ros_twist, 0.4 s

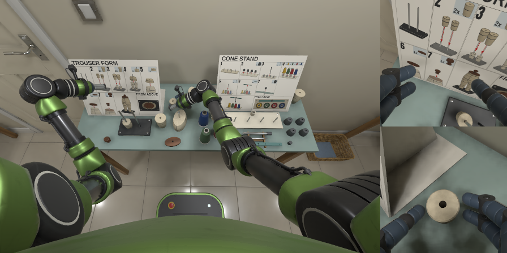R 654 94 808, 44 53 -72, 76 -64 0, 46, tips 0 -32 145, 12 31 146, -12 31 146. L 574 424 1007, 58 14 -80, 24 -97 1, 69, tips 0 44 145, 12 -43 147, -12 -42 146. Base. Camera 98 2 1595, 46 0 -89, 1 -100 0

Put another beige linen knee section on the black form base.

right_twist: {linear: {x: 0.001, y: 0.003, z: -0.009}, angular: {x: 0.00, y: 0.00, z: 0.00}}
right_gripper: {position: 0.030}
right_thumb: {thumb_x: 0.000, thumb_y: 0.016, thumb_z: 0.000}
right_index: {index_x: 0.000, index_y: -0.013, index_z: 0.000}
right_middle: {middle_x: 0.000, middle_y: -0.013, middle_z: 0.000}
left_twist: {linear: {x: 0.000, y: 0.000, z: 0.000}, angular: {x: 0.00, y: 0.00, z: 0.00}}
left_gripper: {position: 0.070}
left_thumb: {thumb_x: 0.000, thumb_y: 0.000, thumb_z: 0.000}
left_index: {index_x: 0.000, index_y: 0.000, index_z: 0.000}
left_middle: {middle_x: 0.000, middle_y: 0.000, middle_z: 0.000}
cmd_vel: {linear: {x: 0.000, y: 0.000}, angular: {z: 0.000}}
